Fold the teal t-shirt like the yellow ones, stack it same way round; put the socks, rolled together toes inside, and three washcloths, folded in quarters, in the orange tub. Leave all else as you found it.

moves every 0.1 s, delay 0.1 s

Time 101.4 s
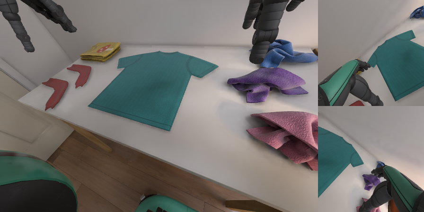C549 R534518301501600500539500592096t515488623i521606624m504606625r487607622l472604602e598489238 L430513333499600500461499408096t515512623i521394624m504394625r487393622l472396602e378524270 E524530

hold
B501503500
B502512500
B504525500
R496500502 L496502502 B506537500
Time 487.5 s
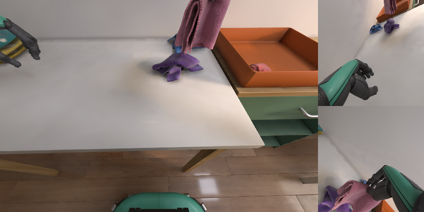C554 R533511348483591538462459583002t514537624i523554627m503555627r487549622l472549609e612512265 L404542330502600502434503425032t515477625i521430625m504430625r488429622l472428609e375507230 E500532

R545500510503507501500m502487493
R545501511502507501500e514505479
R545501512502507500500
R545500512503507500500
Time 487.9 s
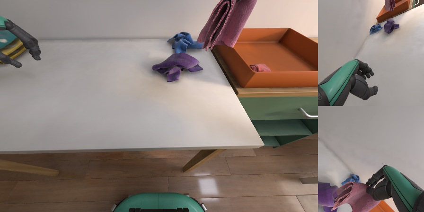C554 R552512353486589542471455585002t514538624i523554627m505555627r487549622l472549609e619516257 L404543330502600503434503425032t515477625i521430625m504430625r488429622l472428609e375507231 E500532

R545501512503507501500i496476489
R546500514503507501500
R545501514502506500500
R544501513502506500500
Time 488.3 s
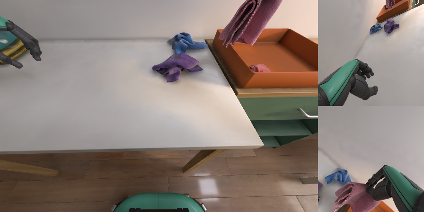C553 R572512359490588547480452585002t514538624i522554627m505556627r487549622l472549609e622519251 L404543330502600502434503425032t515477625i521430625m504430625r488429622l472428609e375507231 E500532

R543501513503507501500
R542501513503507501500
R542502513503506501500
R540502513503505500500e502499496
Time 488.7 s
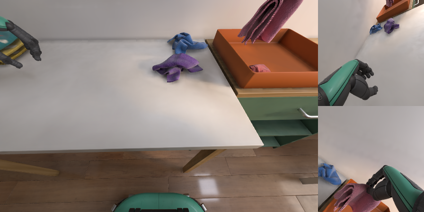C553 R589513364493586551488449585002t513538624i522554627m505556627r487549623l472549609e624521248 L404543330502600503434503425032t515477625i521430625m504430625r488429622l472428609e375507231 E500532

R539502513503505500500t506535482
R538504512504504500500
R536507512504503500500
R535508512504502500500
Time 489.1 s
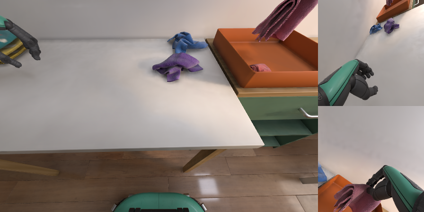C554 R608514370496583555494444583002t513538624i522554627m505556627r487549623l472549609e624521247 L404542330502600503434503425032t515477625i521430625m504430625r488429622l472428609e375507230 E500532

R533510512504502500500
R531511511504502500500
R529511511503502500500
R526510510503502500500
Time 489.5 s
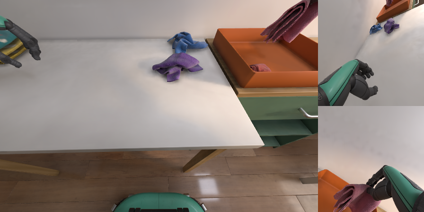C554 R620518375497581559496441580002t513538624i522554627m505556627r487549623l472549609e624522248 L404542330502600503434503425032t515477625i521430625m504430625r488429622l472428609e375507231 E500532

R525510509503502500500
R523510509503502500500
R521508508503502500500
R518508507
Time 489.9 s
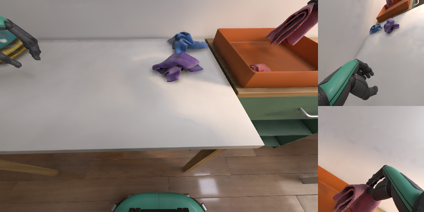C554 R632523380499578563498437578002t513538624i522554627m505556627r487549623l472549609e622524251 L404542330502600503434503425032t515477625i521430625m504430625r488429622l472428609e375507231 E500532

R515506506502501500500
R508503503
hold
R500499500
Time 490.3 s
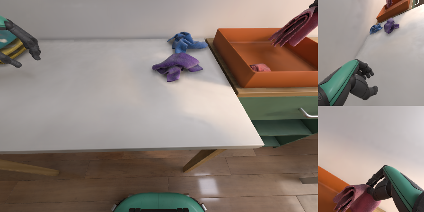C554 R638525382499577564499436577001t513538624i522554627m505556627r487549623l472549609e621525254 L404542330502600502434503425032t515477625i521430625m504430625r488429622l472428609e375507230 E500532

hold
hold
hold
hold
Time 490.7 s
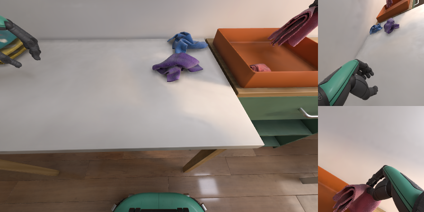C554 R638525382500577564499436577001t513538624i522554627m505556627r487549623l472549609e621525254 L404542330502600502434503425032t515477625i521430625m504430625r488429622l472428609e375507231 E500532

hold
hold
hold
hold
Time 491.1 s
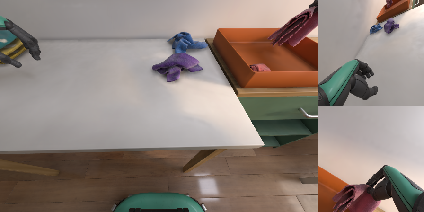C554 R638525382500577564499436577001t513538624i522554627m505556627r487549623l472549609e621525254 L404542330502600502434503425032t515477625i521430625m504430625r488429622l472428609e375507231 E500532

hold
hold
hold
R501503506501500500500
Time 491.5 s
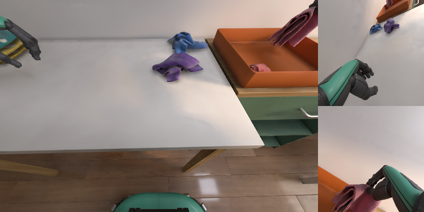C554 R638525382500577564499436577001t513538624i522554627m505556627r487549623l472549609e621525254 L404542330502600502434503425032t515477625i521430625m504430625r488429622l472428609e375507231 E500532

R502508512502500500500
R502512513503500500500
R503512511504500500500e496502508
R503512507504500500500e498503504
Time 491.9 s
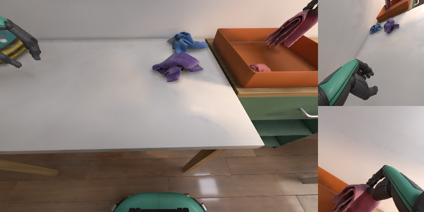C554 R639529387499575567499433575001t513538624i522554627m505556627r487549623l472549609e619527258 L404542330502600502434503425032t515477625i521430625m504430625r488429622l472428609e375507230 E500532

R502511502503500500500e500507500
R501514495502500500500
R501514488
R501513483500500500500
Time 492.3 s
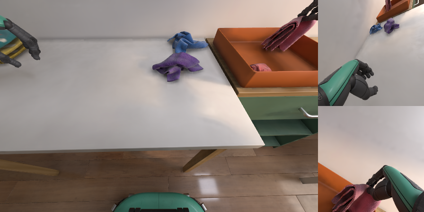C554 R639535387499572569499431572001t513538624i522554627m505556627r487549623l472549609e619529257 L404542330502600502434503425032t515477625i521430625m504430625r488429622l472428609e375507230 E500532

R501512481499500500500
R500511481498500500500
R500511481
R500510481498500501500
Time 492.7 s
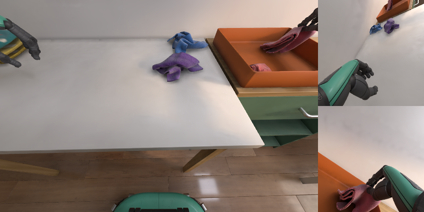C554 R640540379500573568499432573001t513538624i522554627m505556627r487549623l472549609e624530248 L404542330502600502434503425032t515477625i521430625m504430625r488429622l472428609e375507230 E500532

R501509482497500501500
R501508483496500500500
R500509484495500500500
R500509485495500500500
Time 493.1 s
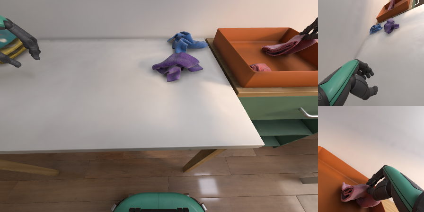C554 R640544371500576565500435576001t513538624i522554627m505556627r487549623l472549609e626529240 L404542330502600502434503425032t515477625i521430625m504430625r488429622l472428609e375507231 E500532

R500508486495500500500
R500507487496500500500
R500506490497500500500
R500503494498500500500
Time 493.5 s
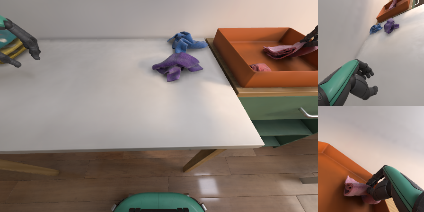C554 R640547366500580560500440580002t513538624i522554627m505556627r487549623l472549609e628528235 L404542330502600502434503425032t515477625i521430625m504430625r488429622l472428609e375507230 E500532

hold
hold
hold
R500500499499500500500
R500502497497500500500
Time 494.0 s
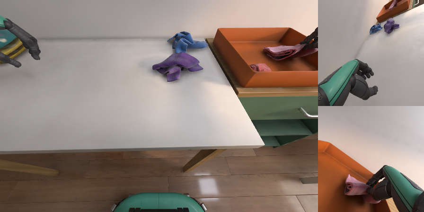C554 R640548364500581559500441581002t513538624i522554627m505556627r487549623l472549609e628528234 L404542330502600502434503425032t515477625i521430625m504430625r488429622l472428609e375507230 E500532

R501504494496500500500
R501506491495500500500
R500508489493500500500
R500509488491499500500
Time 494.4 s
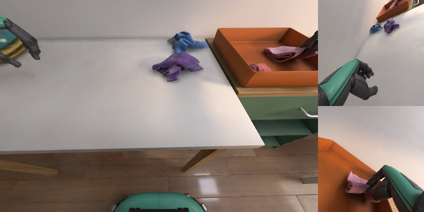C554 R640551361500585553499447585002t513538624i522553627m505556627r487549623l472549609e628527233 L404542330502600503434503425032t515477625i521430625m504430625r488429622l472428609e375507230 E500532

R501509487491499500500i497476489
R501510485490500500500
R500510484489500500500
R500508485489500500500
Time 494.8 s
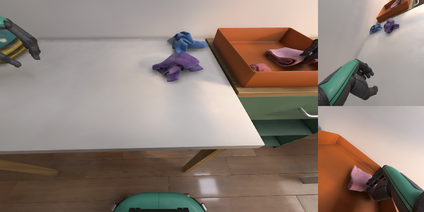C554 R640556355500591541499459591001t513538624i522553626m505556627r487549622l472549609e628527231 L404542330502600502434503425032t515477625i521430625m504430625r488429622l472428609e375507230 E500532

R500508486488500500500
R500507487488500500500
R500506488490500500500
R500505489491500500500
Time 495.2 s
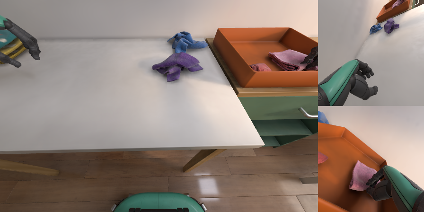C554 R640559349500596527499473596001t513538624i522553626m505556627r487549622l472549609e628526231 L404542330502600502434503425032t515477625i521430625m504430625r488429622l472428609e375507230 E500532

R500504491493500500500
R500503495496500500500
hold
hold
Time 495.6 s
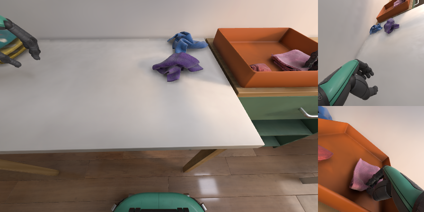C554 R640561345500598518499482598001t513537624i522553626m505555627r487549622l472549609e628526231 L404542330502600503434503425032t515477625i521430625m504430625r488429622l472428609e375507231 E500532

hold
Rt506532485i497480491m499489494r500500499l500502500
Rt504515494i499494497m499498497r500508500l498508501
Rt502495500i499510500m499510499r500515500l499518501
Rt502487500i499514500m500511499r500517500l500520500
Rt502486500i499518499m500511499r501513499
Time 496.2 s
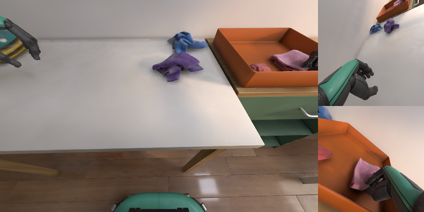C554 R640561345500598517499483598009t514536624i522558626m504561626r487559622l471560610e628526231 L404542330502600503434503425032t515477625i521430625m504430625r488429622l472428609e375507231 E500532

Rt501489500i499512498m500509499r501508499
Rt500497500i499508497
Rm500502500r500501500
Rt500502500i500499500m500498500
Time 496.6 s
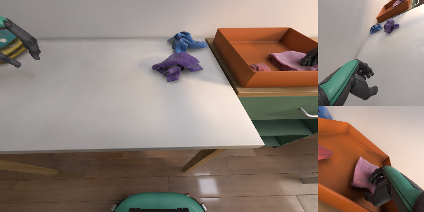C554 R640561345500599517499483599033t515524624i521572624m504571624r488569621l472571609e628526231 L404542330502600503434503425032t515477625i521430625m504430625r488429622l472428609e375507231 E500532

Ri500496502m500497501
hold
hold
R500497500498500500500
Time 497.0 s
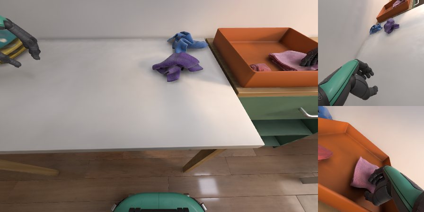C554 R640561345500598517499483598029t515525624i520570625m504569625r488569621l472571609e628526231 L404542330502600503434503425032t515477625i521430625m504430625r488429622l472428609e375507230 E500532

R499494500496500500500i501499500
R499490501494500500500
R499487500493500500500
R499485499493500500500
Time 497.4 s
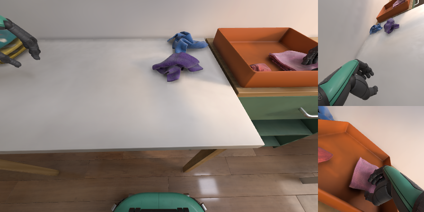C554 R640558345500599511499489599028t515525624i521568625m504568625r488569621l472571609e628527234 L404542330502600503434503425032t515477625i521430625m504430625r488429622l472428609e375507231 E500532

R499483498495500500500
R499482498495500500500
R499481498495500500500
R498480499496499500500e497493512
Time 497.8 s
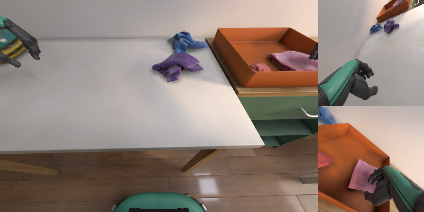C554 R640552344500600503499497600028t515525624i521568625m504568625r488569621l472571609e627526239 L404542330502600503434503425032t515477625i521430625m504430625r488429622l472428609e375507231 E500532

R497481500496499499500
R495481500497499499500
R494483500497498500500
R493484501497498500500
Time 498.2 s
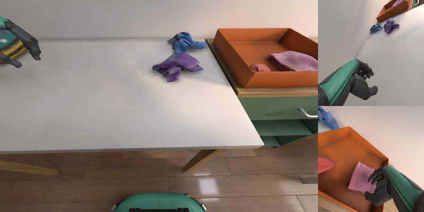C554 R638543344500600497498503600028t515525624i521568625m504568625r488569621l472571609e625524244 L404542330502600503434503425032t515477625i521430625m504430625r488429622l472428609e375507231 E500532

R492486501497499500500
R492488500498499500500
R494490500498499500500
R496493500
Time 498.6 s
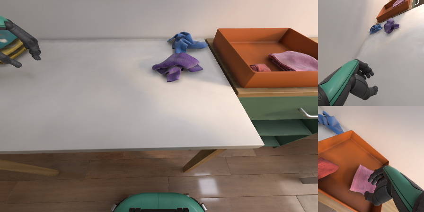C554 R635537344500600494496506600028t515525624i521568625m504568625r488569621l472571609e624522249 L404542330502600502434503425032t515477625i521430625m504430625r488429622l472428609e375507231 E500532

hold
hold
hold
R493498500500499500500t500499500i500501500m500501500r500501500l500501500 L506499501t500497500i500501500r500502500l500502500
R487497500 L513498502t501492499i500503500m500502500
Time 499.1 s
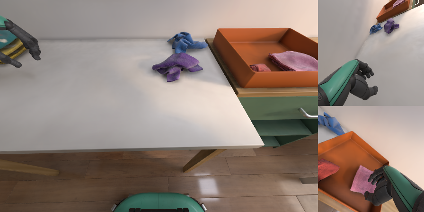C554 R634536344500600493496507600028t515525624i521568625m504568625r488569621l472571609e623522250 L404542330502600503434503425032t515477625i521430625m504430625r488429622l472428609e375507231 E500532

R481496500500499500500 L519497502t500497500i500501500m500501500
R477495500501498500500 L522496503500499500500t500501500i500501500m500501500
R473495501501497500500 L526496504
R470495501 L530497504
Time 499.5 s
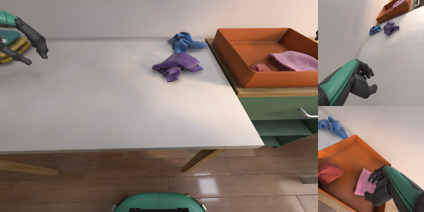C554 R627535345501600493493507600030t515524624i521569625m504569625r488570621l472572609e623522249 L412541331502600502434503425026t515472624i521431625m504431625r488431622l472429609e377502232 E500532

R467496501500497500500 L533497504500499499500
R465496501500497500500 L535497505
R463497501501497500500e499497502 L538497505500499500500
R461498501501497500500 L539498504500499500500
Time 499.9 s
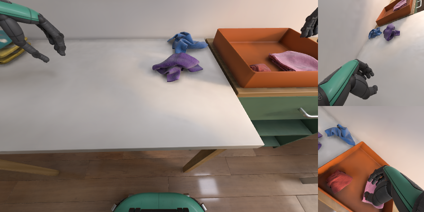C554 R613533345501600494489506599030t515524624i521569625m504569625r488570621l472572609e623522251 L426540333502600502435503424028t515475624i521432625m504431625r488431622l472429609e380495236 E500532

R461498501501496501500 L541499504
R460500501501496501500 L541499505500499499500e520477514
R460502502501497500500 L542500505500498500500e523476515
R460503502501497500500 L542501504e520483517
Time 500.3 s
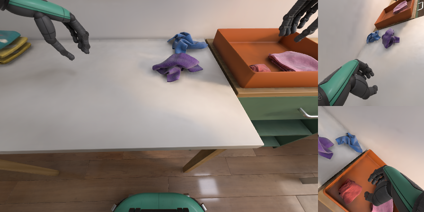C554 R595533346501600496484504599030t515524624i521569625m504569625r488570621l472572609e622522253 L443540335502600502436502423028t515475624i521432625m504431625r488431622l472429609e388485242 E500532

R461504502501496501500 L541502503500499500500e516492519
R462507502501496501500 L539503503e514497521
R464509502501497500500 L538504504499499500500e514499522
R466509502501497500500 L537504504e514500522
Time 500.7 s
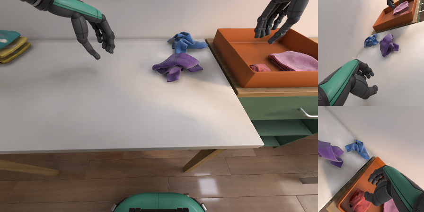C554 R578535347501600497479503598030t515524624i521569625m504569625r488570621l472572609e619522257 L461541337501600501437501422028t515475624i521432625m504431625r488431622l472429609e396480251 E500532

R469510502501497501500 L534505502e513503521
R472509502501497501500 L531504502500499500500e511504519
R474509502501497500500 L527504502e511505518
R478508501501498500500 L524504502e510504515
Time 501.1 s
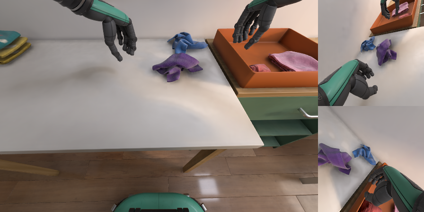C554 R566539348500600498475502597030t515524624i521569625m504569625r488570621l472572609e617523262 L474543338500600500438500421028t515475624i521432625m504431625r488431622l472429609e402481260 E500532

R482508501501498500500 L520504501500500500500e508506513
R486505501 L515502500e505506511
R492503500 L508501500e502504506
hold
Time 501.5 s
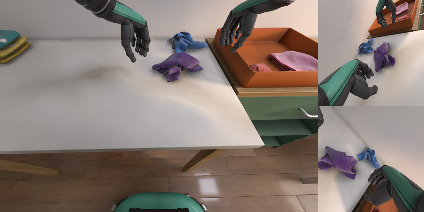C554 R557543348501600500472501596030t515524624i521569625m504569625r488570621l472572609e615524265 L485545339500600500439500421028t515475624i521432625m504431625r488431622l472429609e406483266 E500532

hold
hold
L500500500
hold
Lt500501500i500498501
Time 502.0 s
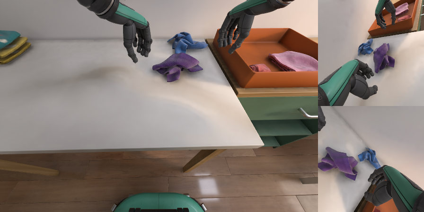C554 R556543348500600500472500596030t515524624i521569625m504569625r488570621l472572609e615524265 L486545339500600500439500421028t515475624i521432625m504431625r488431622l472429609e406483266 E500532

Lt500509501i501489502m500494501r500505498l500501500
Lt500522502i502478502m500482502r501521485l503514495
Lt500531500i502468499m501472502r502527467l507529479
Lt500528498i502476498m502471500r502523453l507530462
Lt500518497i501485497m502479498r501508463l504516461
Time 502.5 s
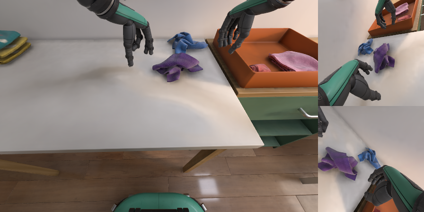C554 R556543348500600500472500596030t515524624i521569625m504569625r488570621l472572609e615524265 L486545339500600500439500421079t515500626i523403627m505409628r489456597l477452597e406483266 E500532

Lt500508498r500501478l500503475
Lr500499493l500499487
hold
R498499500 Lr500500499l500500496
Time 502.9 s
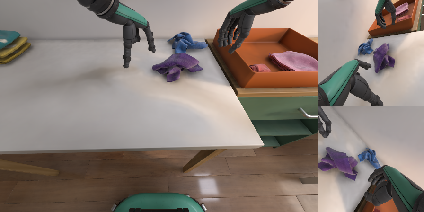C554 R556543348500600500472500596030t515524624i521569625m504569625r488570621l472572609e615524265 L486545339500600500439500421096t515512623i523396625m506394626r490460567l479461562e406483266 E500532

R493499501500499500500 Lr500500499 B500497497
R488500502 Ll500500499 B500494494
R484500503500498500500 B500491492
R479500503 B501489490
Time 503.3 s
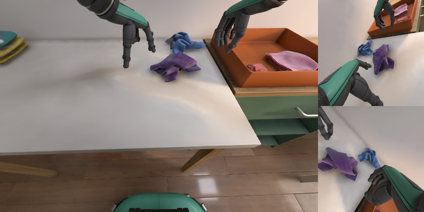C554 R552543349501600500471500596030t515524624i521569625m504569625r488570621l472572609e613524267 L486545339500600500439500421096t515512623i523396625m506394626r490460566l478461560e405484266 E500532

R474499503501497500500 B501487488
R472500503501497500500 B501486487
R471500503500497500500 B500486486
R471499502500497500500e485495514 B500486486
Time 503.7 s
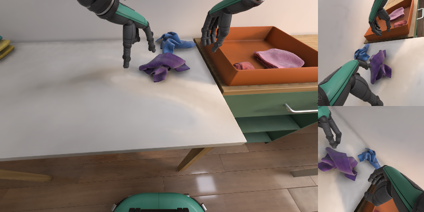C554 R541543351501600500467500594030t515524624i521569625m504569625r488570621l472572609e607524273 L486545339500600500439500421096t515512623i523396625m506394626r490460566l479461560e405483266 E500532

R472500502 B500487487
R475499501500498501500 B501488488
R480500501500498500500 B501490490
R485500501 B501492492
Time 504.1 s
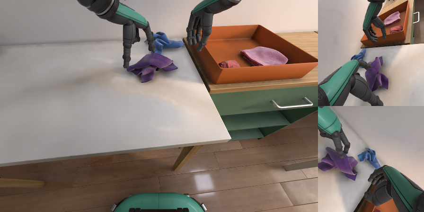C554 R530543351500600500463500593030t515524624i521569625m504569625r488570621l472572609e601522279 L486545339500600500439500421096t515512623i523396625m506394626r490460566l479461560e405483266 E500532

R490500500500499500500 B500495495
R495499500
hold
hold
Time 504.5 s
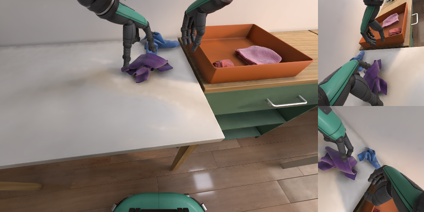C554 R526543352500600500462500593030t515524624i521569625m504569625r488570621l472572609e599522280 L486545339500600500439500421096t515512623i523396625m506394626r490460566l479461560e406484266 E500532

hold
hold
R500499499
hold
